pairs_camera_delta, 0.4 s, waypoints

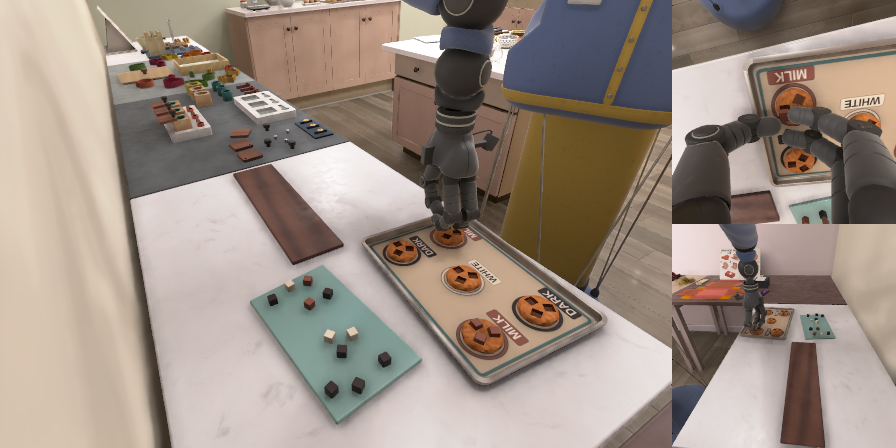R 196 -9 690, 5 82 57, 23 55 -80, 3, tips 0 -15 159, 15 14 161, -15 9 159. Camera 1219, -5 -82 -58

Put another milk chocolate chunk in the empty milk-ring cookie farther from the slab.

position x=+2 y=+3 z=+2 rotation rx=+0.1 ry=+0.9 rz=+0.5 grip=-3 thumb thumb_x=+0 thumb_y=+3 thumb_z=-2 index index_x=+0 index_y=-4 index_z=-2 middle middle_x=+0 middle_y=+0 middle_z=+1
